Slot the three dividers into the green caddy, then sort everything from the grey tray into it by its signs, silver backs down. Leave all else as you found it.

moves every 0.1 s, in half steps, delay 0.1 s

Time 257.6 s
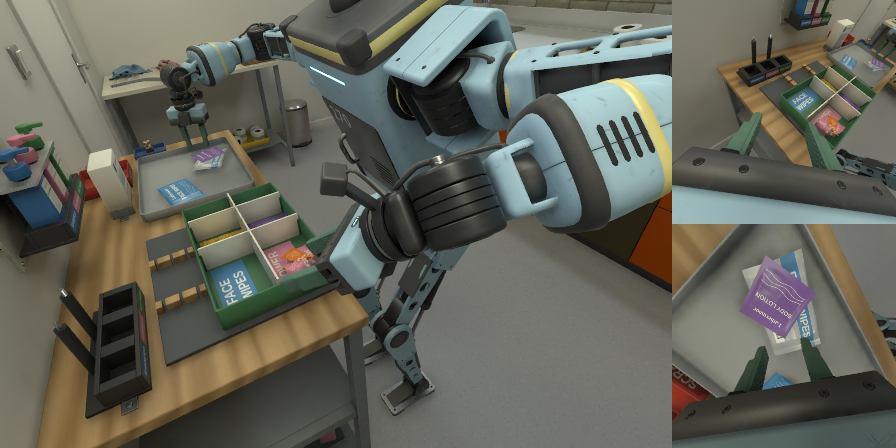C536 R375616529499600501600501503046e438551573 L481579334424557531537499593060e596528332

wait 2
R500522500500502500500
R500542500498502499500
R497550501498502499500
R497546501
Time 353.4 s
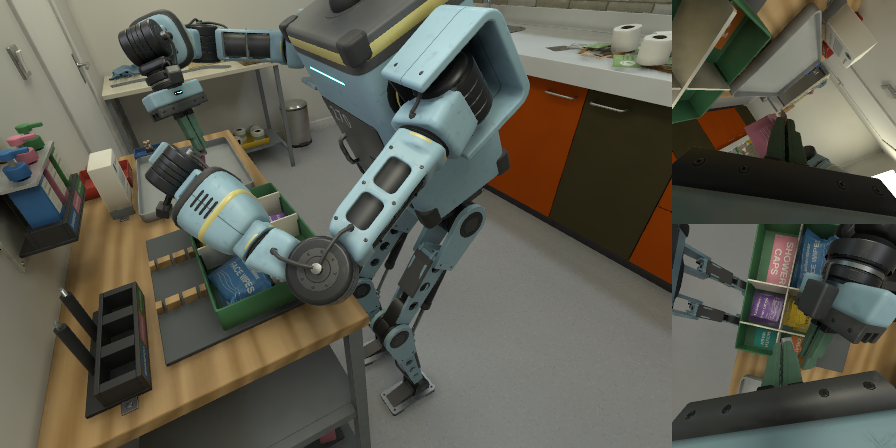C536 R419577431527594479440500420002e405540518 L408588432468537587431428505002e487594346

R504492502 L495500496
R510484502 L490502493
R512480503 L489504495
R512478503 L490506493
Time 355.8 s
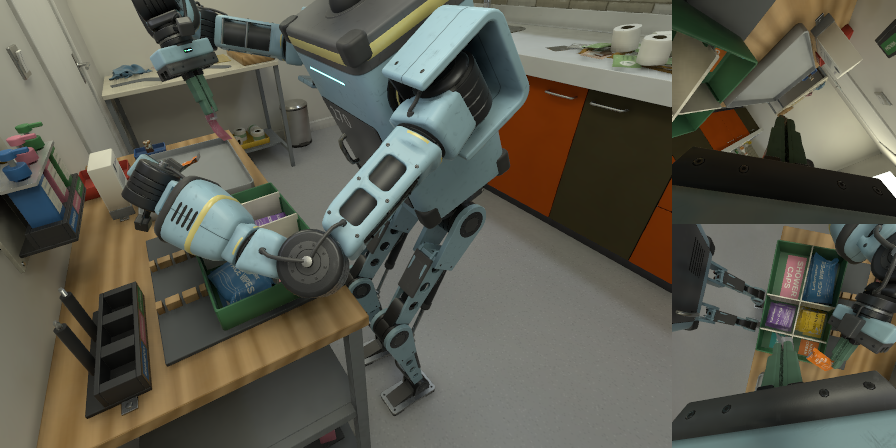C536 R430559434527594479440499420002e407531519 L399591427468537587431428505002e484592349

hold
hold
hold
hold
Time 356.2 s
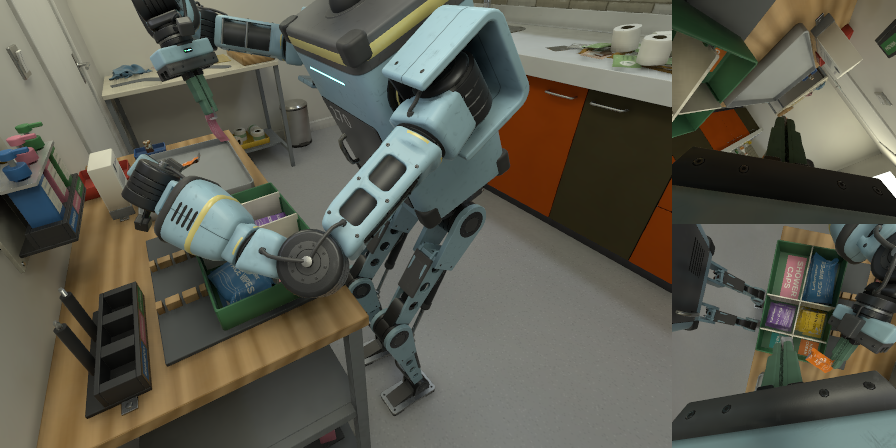C536 R430559434527594479440499420002e407531519 L399591427468537587431428505002e484592349

hold
hold
hold
hold
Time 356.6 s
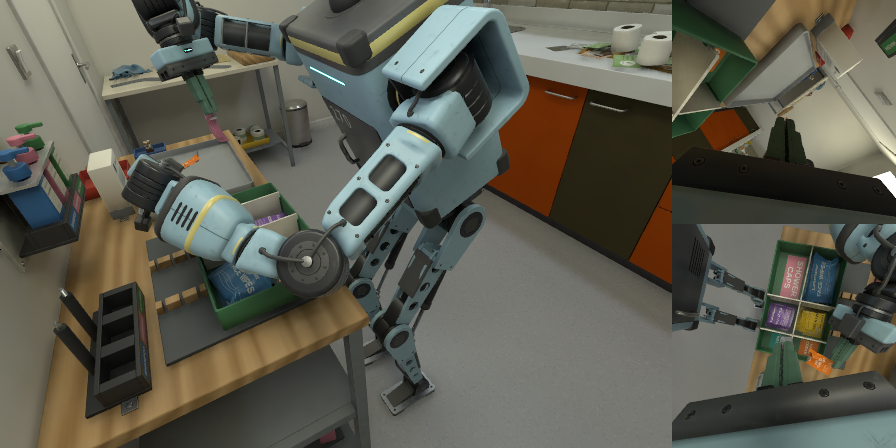C536 R430559434527594479440499420002e407531519 L399591427468537587431428505002e484592349

hold
hold
hold
hold
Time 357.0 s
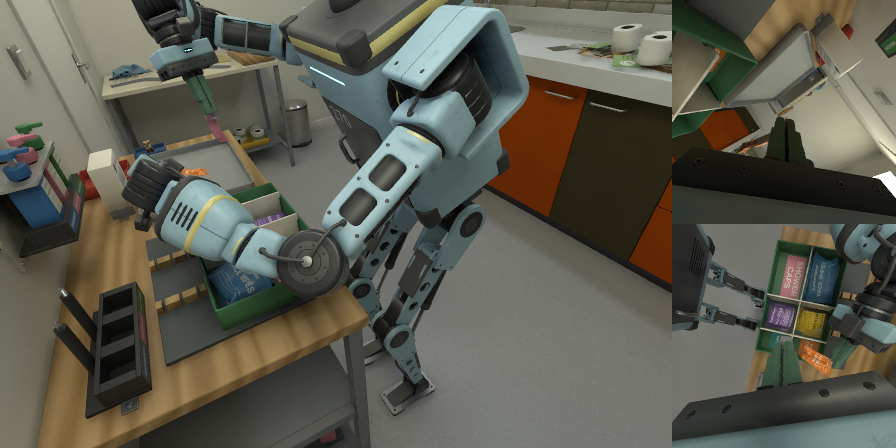C536 R430559434527594479440499420002e407531519 L399591427468537587431428505002e484592349

hold
hold
hold
hold
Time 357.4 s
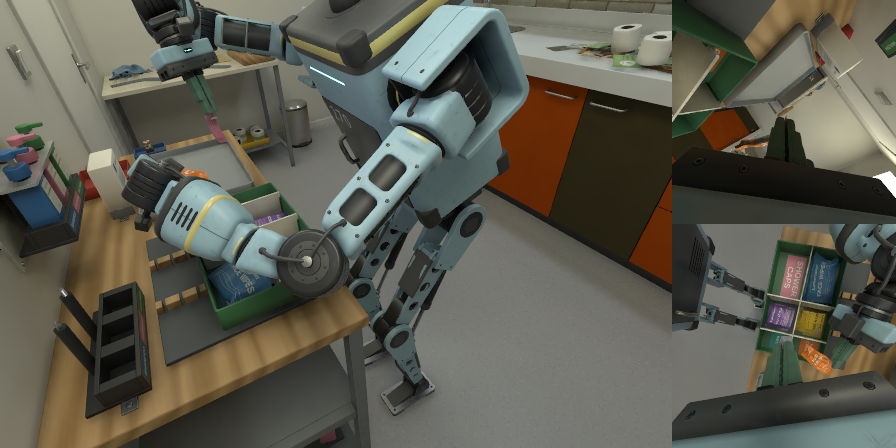C536 R430559434527594479440499420002e407531519 L399591427468537587431428505002e484592349

hold
hold
hold
hold
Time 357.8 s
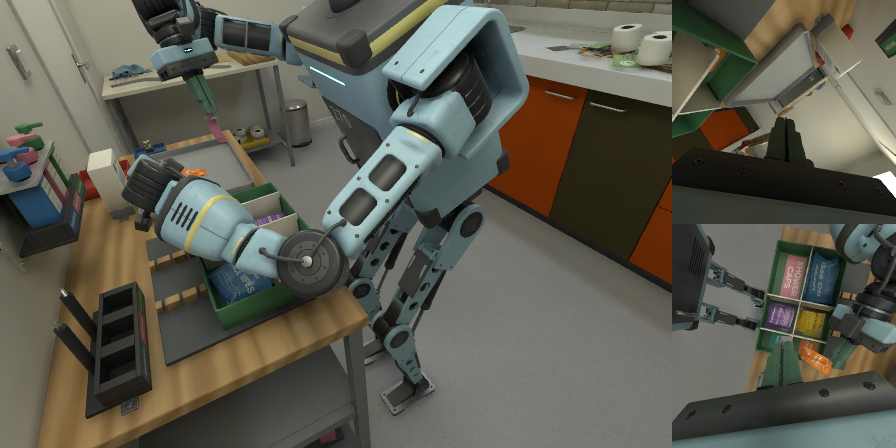C536 R430559434527594479440499420002e407531519 L399591427468537587431428505002e484592349

hold
hold
hold
hold
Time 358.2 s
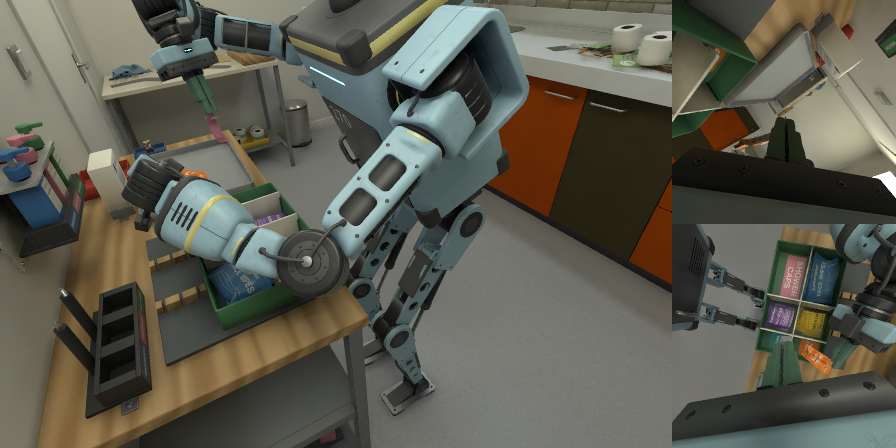C536 R430559434527594479440499420002e407531519 L399591427468537587431428505002e484592349

hold
hold
hold
hold
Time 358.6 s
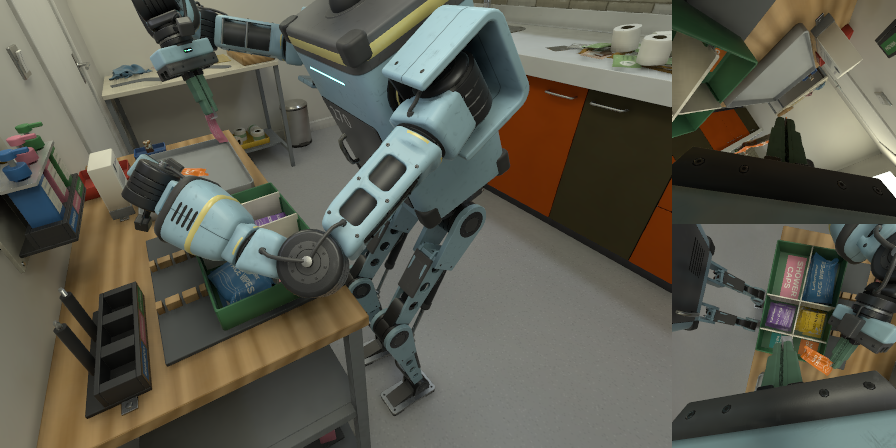C536 R430559434527594479440499420002e407531519 L399591427468537587431428505002e484592349

hold
hold
hold
hold
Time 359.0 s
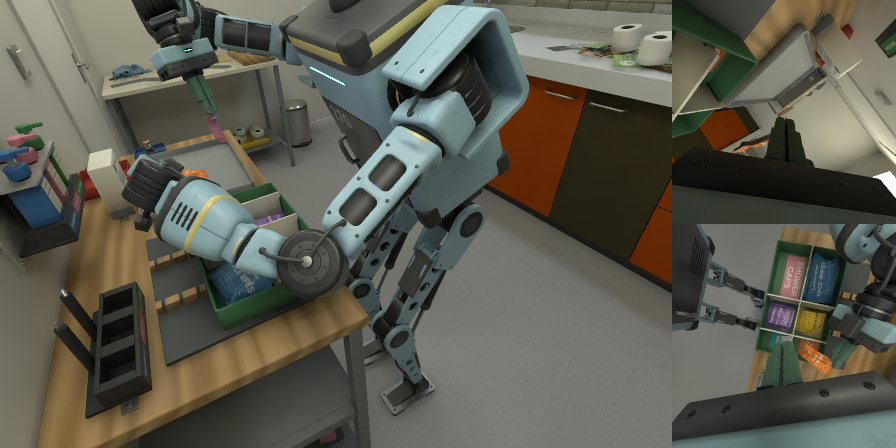C536 R430559434527594479440499420002e407531519 L399591427468537587431428505002e484592349

hold
hold
hold
hold
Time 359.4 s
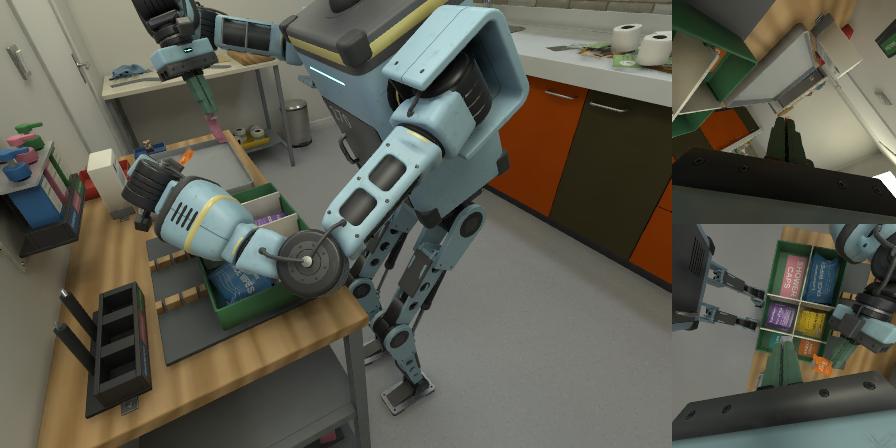C536 R430559434527594479440499420002e407531519 L399591427468537587431428505002e484592349

hold
hold
hold
hold
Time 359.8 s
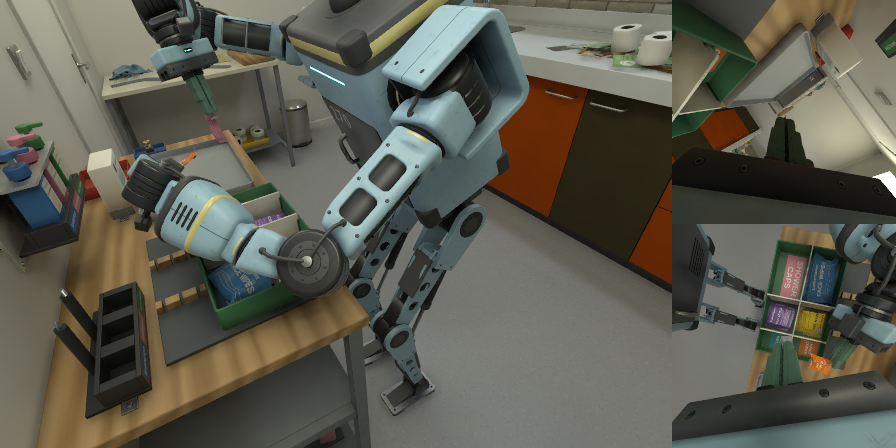C536 R430559434527594479440499420002e407531519 L399591427468537587431428505002e484592349

hold
R488506519498504499500e504502530
R474516539496512498500
R460524561493520495500
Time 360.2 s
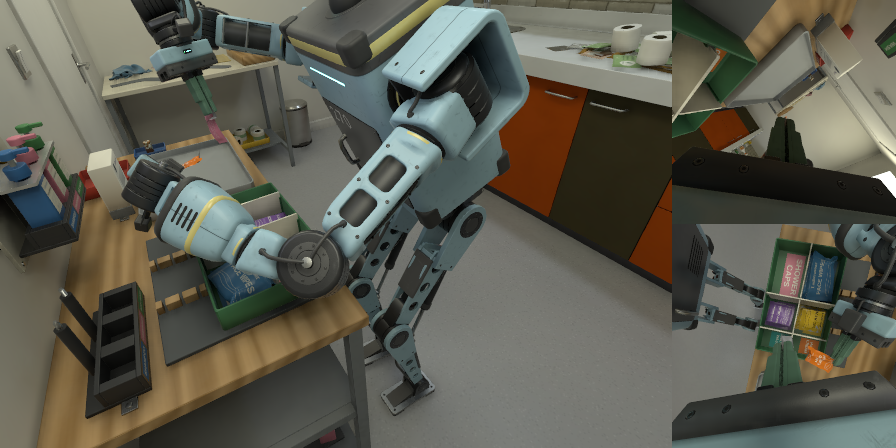C536 R428560437526594478438499422002e407531521 L399591427468537587431428505002e484592349

R447530575494526493500
R441538579494528493500
R441544575492528492500
R441548570491528492500e547530588 L502502501493502501500
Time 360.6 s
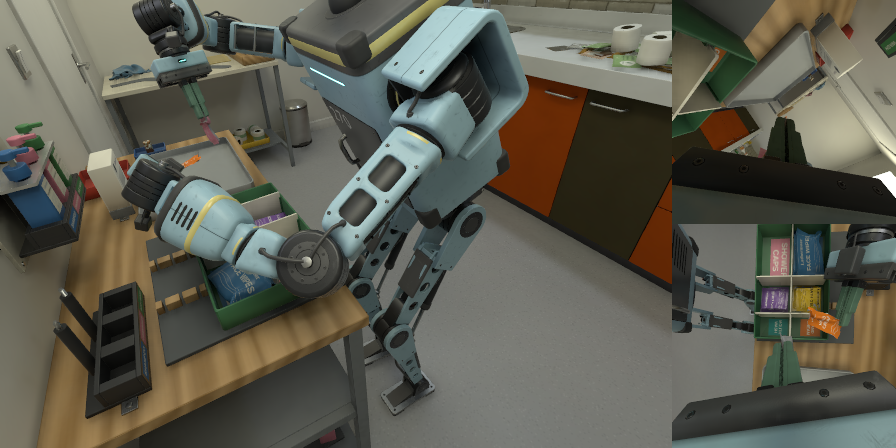C536 R416568453526591467424498436002e412539541 L399591427468537587431428505002e484592349

R440552568492528494500 L503506503485504504500
R437558564492528494500 L503508503478508506500
R440558557492524494500 L504512506471510507500
R452546545491520496500 L504512506466512507500
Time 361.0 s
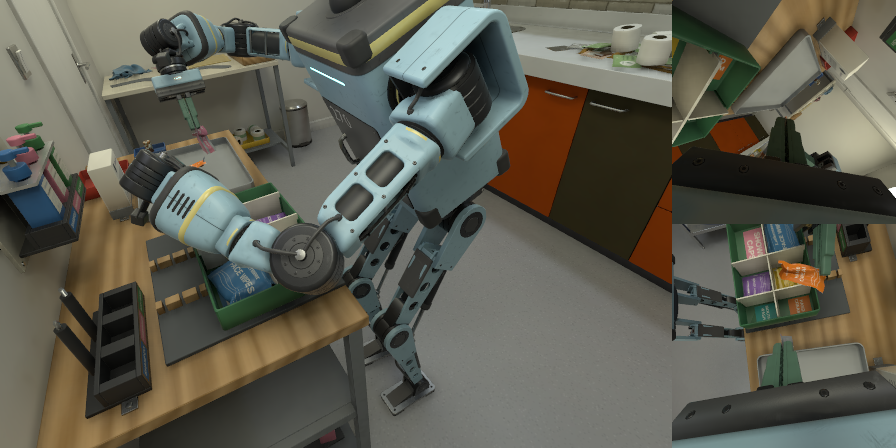C536 R403580468523587456412499453002e423546559 L399592428470547583434427517002e482589348

R469530530495514498500 L505514504464512506500
R485514515 L505512504464510508500
R495504502500502500500 L505512504466510509500
L504512502466512507500
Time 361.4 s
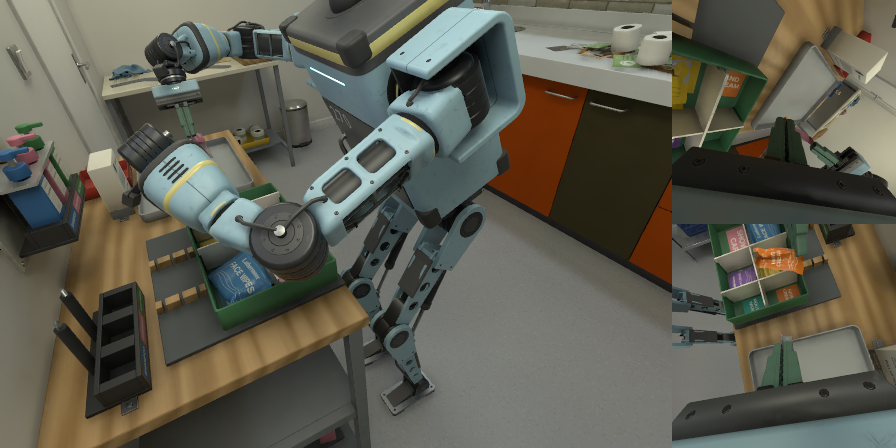C536 R397586474520585451408499460002e428548564 L400595429473566570441431542002e477581349

L503510503466512507500
L503510503466512507500
L505510504466512507500
L503508503468510508500
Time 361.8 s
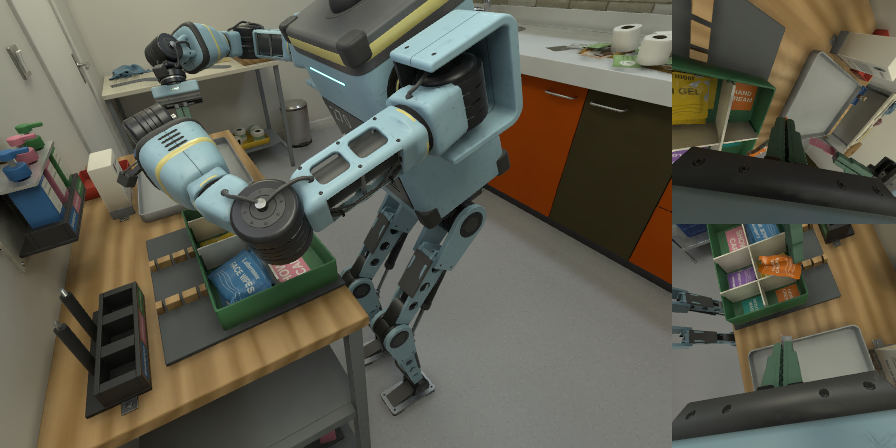C536 R397586474520585451408499461002e428548564 L401598430474581553449442563002e472574351

L502508501468510508500
L502506501474508504500
L502504501483506504500
hold
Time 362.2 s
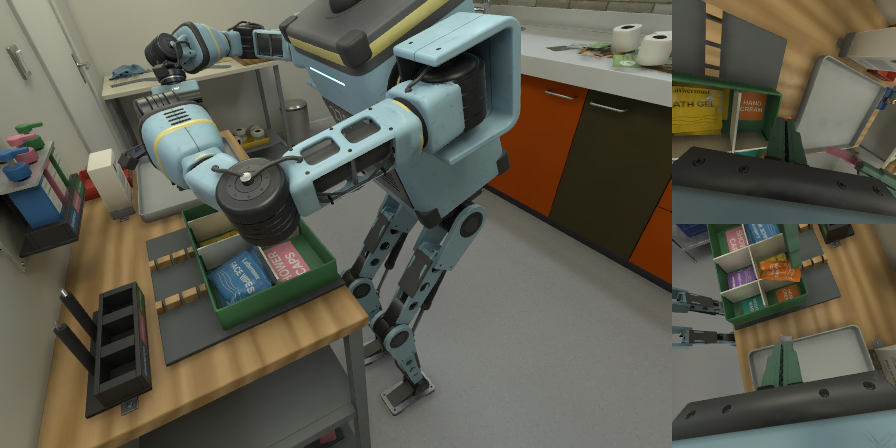C536 R397586474520585451408499461002e428548564 L402599430473589537456455578002e468567355

hold
L500500500
hold
hold
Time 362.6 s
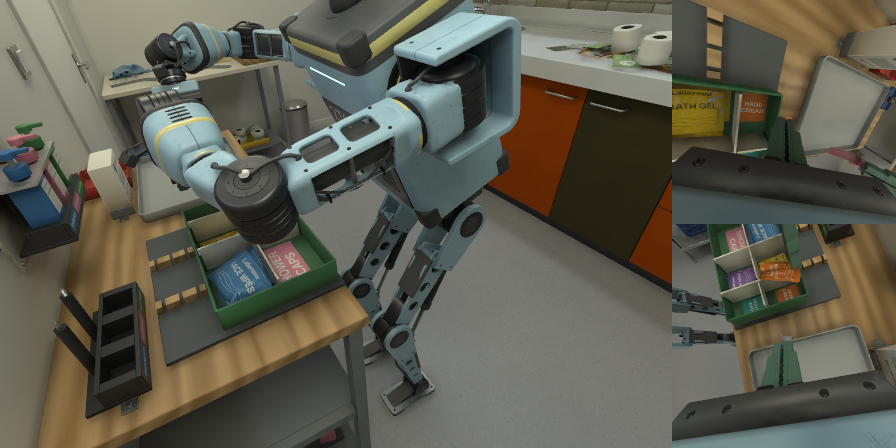C536 R397586474520585451408499461002e428548564 L402599430473589536457456579002e467566355

hold
hold
hold
hold
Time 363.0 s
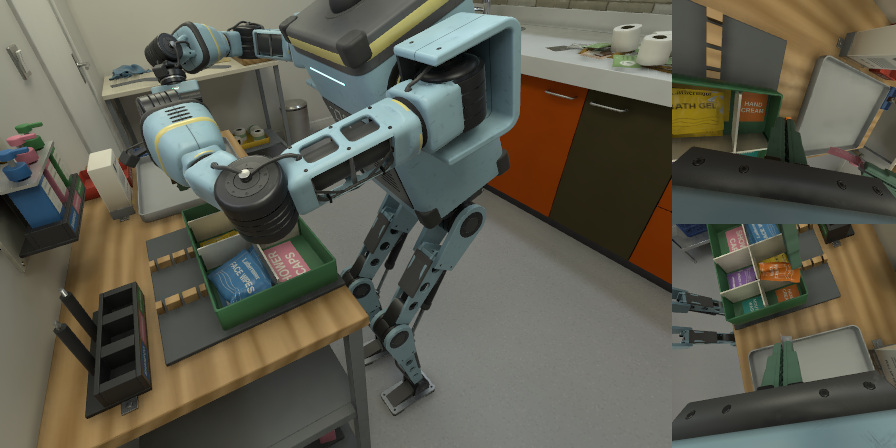C536 R397586474520585451408499461002e428548564 L402599431473589536457455579002e467566355

hold
hold
hold
hold
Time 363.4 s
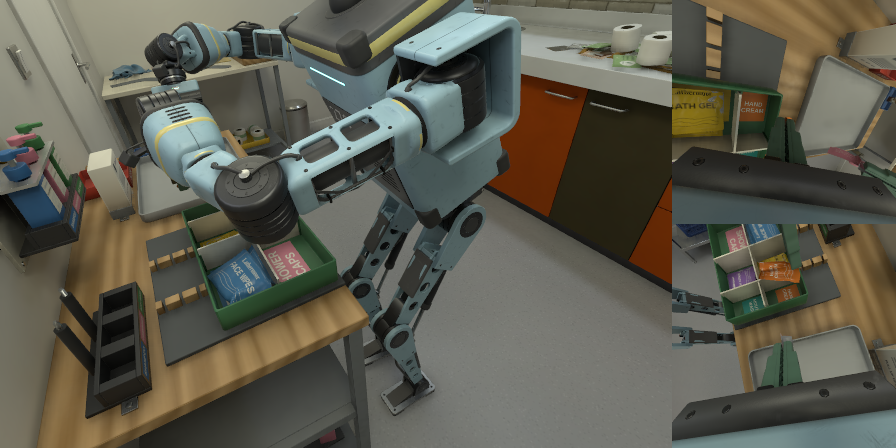C536 R397586474520585451408499461002e428548564 L402599431473589536457455579002e467566355

hold
hold
hold
hold
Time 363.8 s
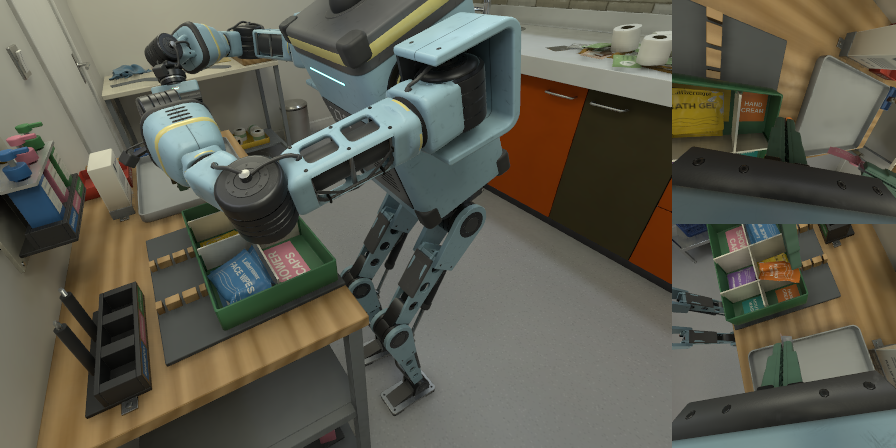C536 R397586474520585451408499461002e428548564 L402599431473589536457455579002e467566355

hold
hold
hold
hold
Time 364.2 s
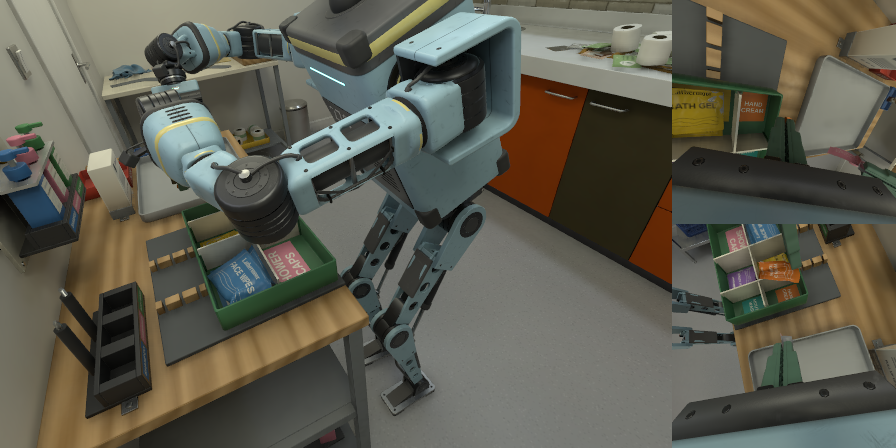C536 R397586474520585451408499461002e428548564 L402599431473589536457455579002e467566355

hold
hold
hold
hold
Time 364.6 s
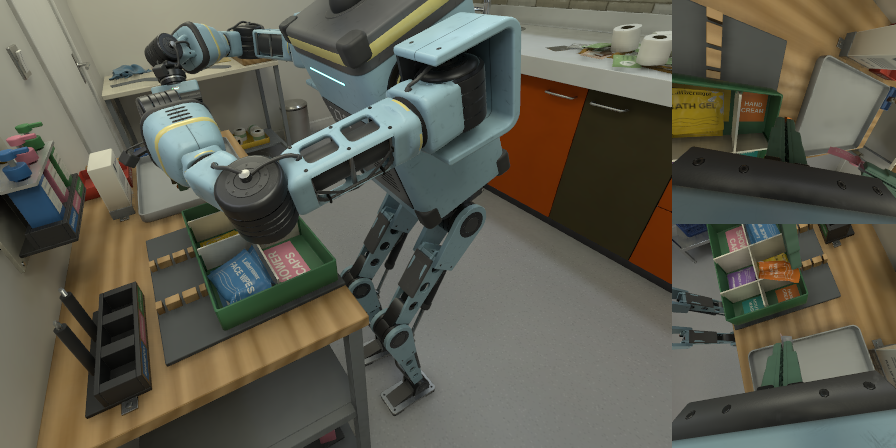C536 R397586474520585451408499461002e428548564 L402599430473589536457455579002e467566355

hold
hold
hold
hold
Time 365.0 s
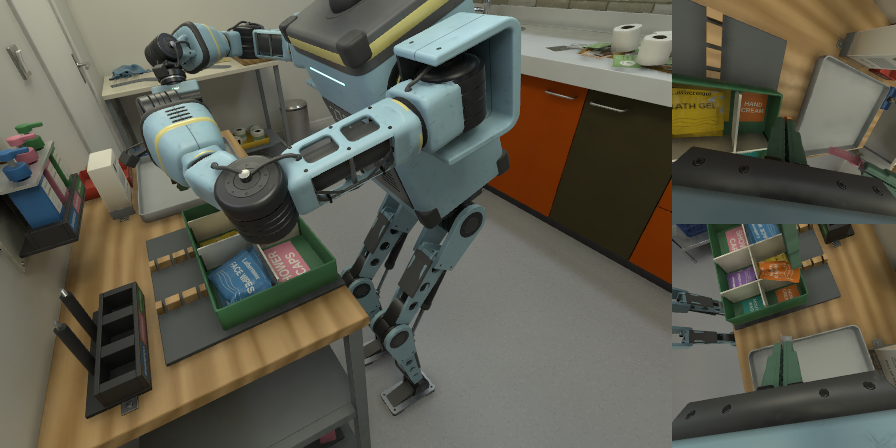C536 R397586474520585451408499461002e428548564 L402599430473589536457455579002e467566355

hold
hold
hold
hold
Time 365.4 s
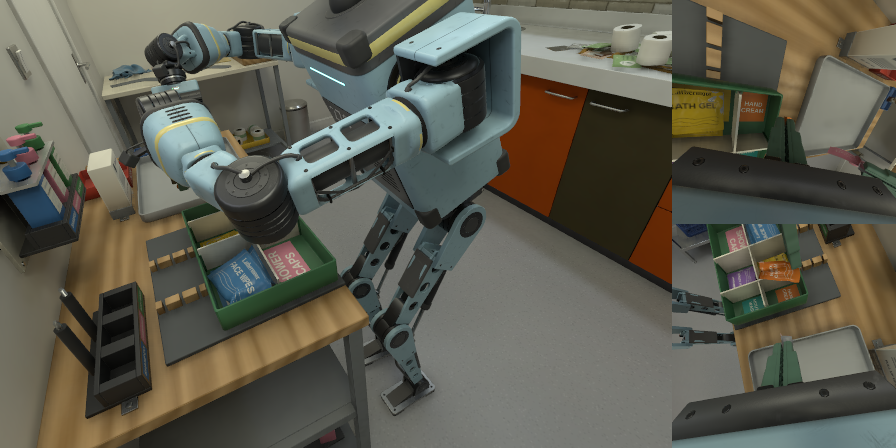C536 R397586474520585451408499461002e428548564 L402599430473589536457455579002e467566355

hold
hold
hold
hold
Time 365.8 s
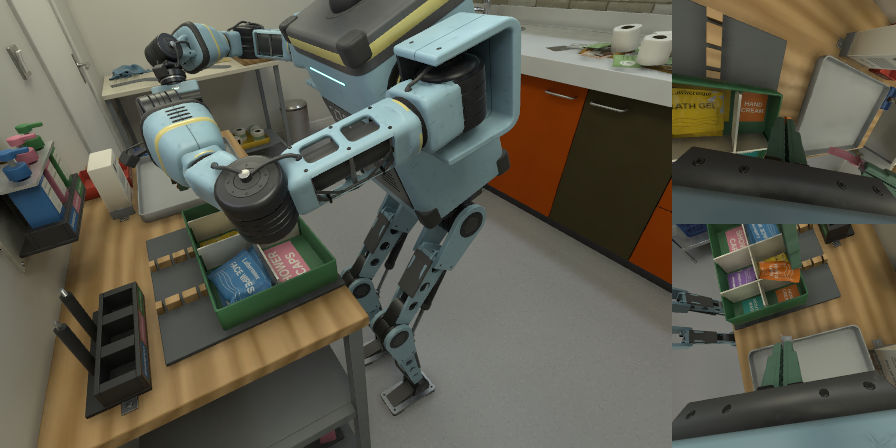C536 R397586474520585451408499461002e428548564 L402599431473589536457455579002e467566355

hold
hold
hold
hold
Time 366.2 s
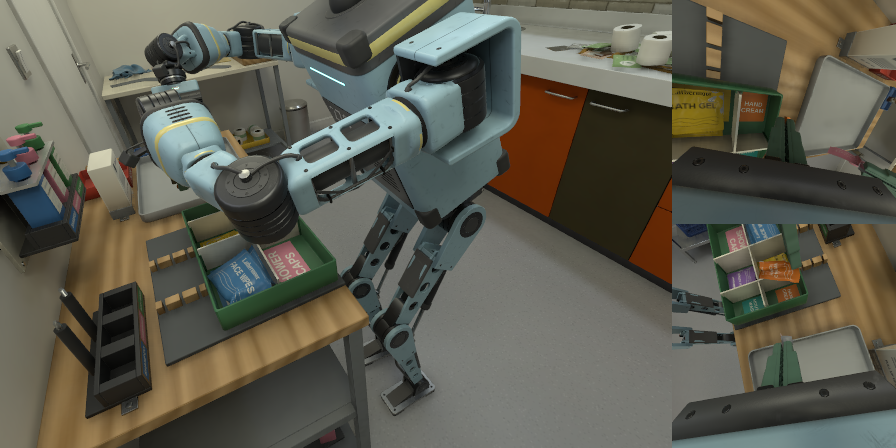C536 R397586474520585451408499461002e428548564 L402599431473589536457455579002e467566355

hold
hold
hold
hold
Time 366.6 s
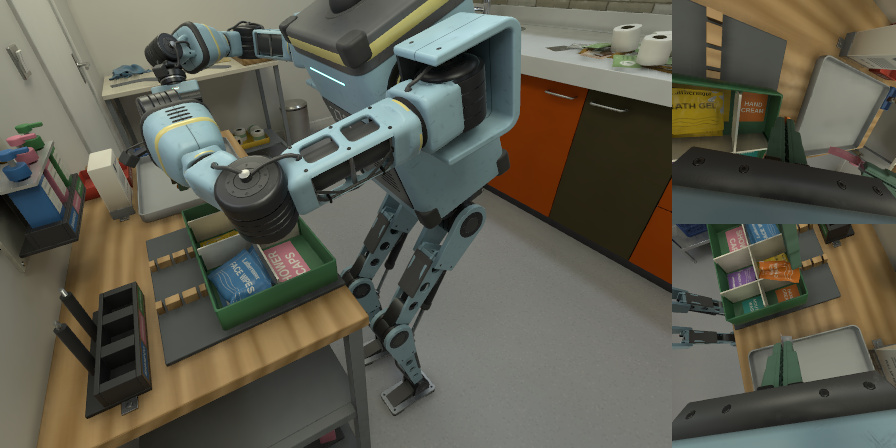C536 R397586474520585451408499461002e428548564 L402599431473589536457455579002e467566355

hold
hold
hold
hold
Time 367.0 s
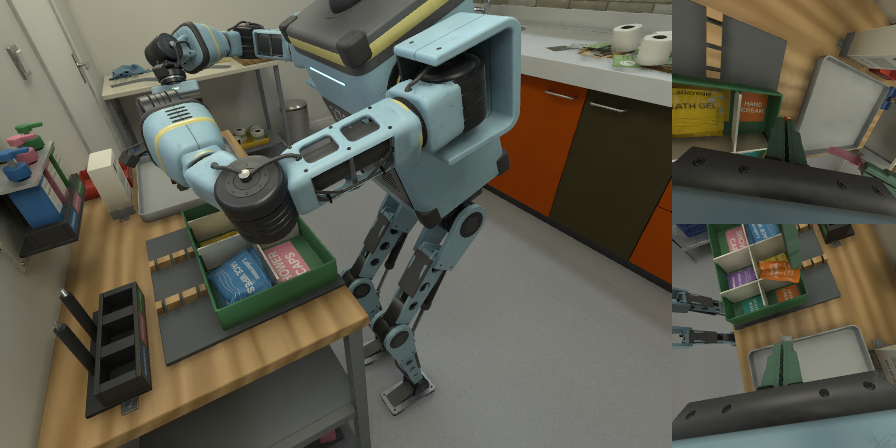C536 R397586474520585451408499461002e428548564 L402599431473589536457455579002e467566355

hold
hold
hold
hold
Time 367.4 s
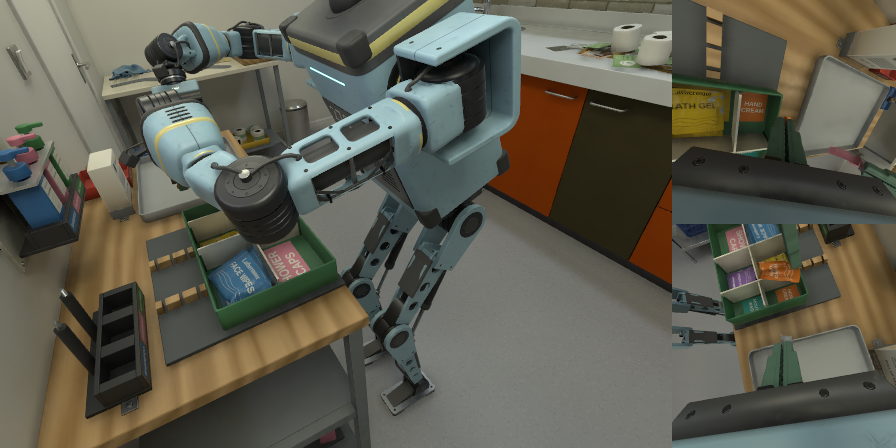C536 R397586474520585451408499461002e428548564 L402599431473589536457455579002e467566355

hold
hold
hold
hold
hold
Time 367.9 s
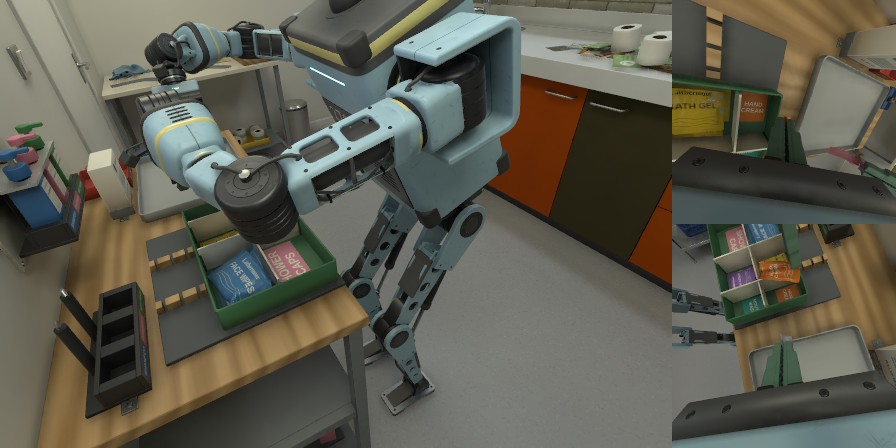C536 R397586474520585451408499461002e428548564 L402599431473589536457455579002e467566355

hold
hold
hold
hold
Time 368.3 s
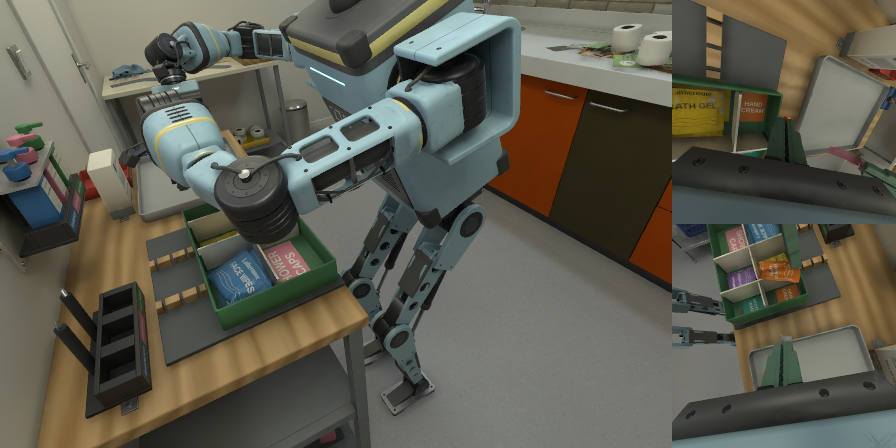C536 R397586474520585451408499461002e428548564 L402599431473589536457455579002e467566355

hold
hold
hold
hold
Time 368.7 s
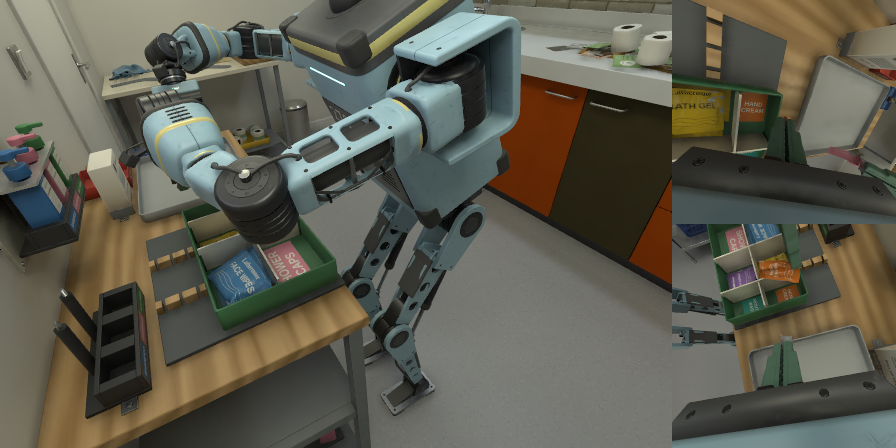C536 R397586474520585451408499461002e428548564 L402599431473589536457455579002e467566355

hold
hold
hold
hold
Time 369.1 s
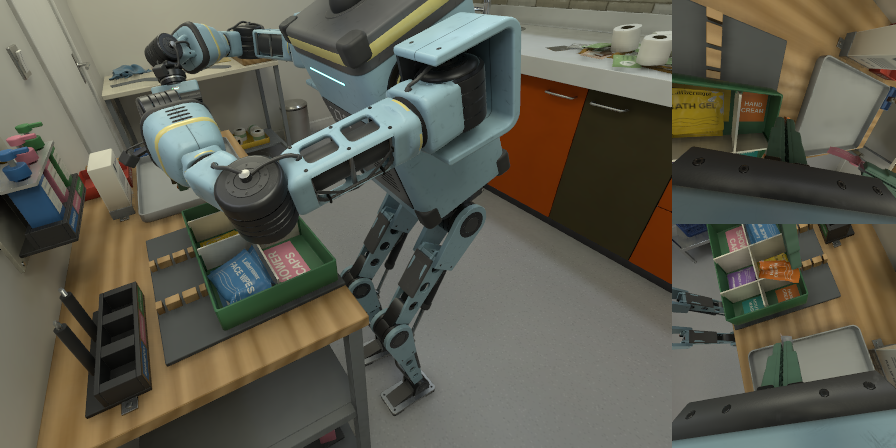C536 R397586474520585451408499461002e428548564 L402599430473589536457455579002e467566355

hold
hold
hold
hold
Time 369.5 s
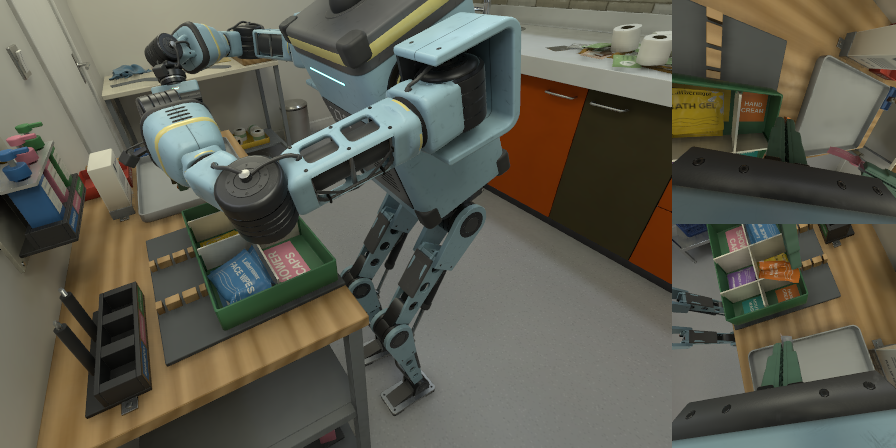C536 R397586474520585451408499461002e428548564 L402599431473589536457455579002e467566355

hold
hold
hold
hold
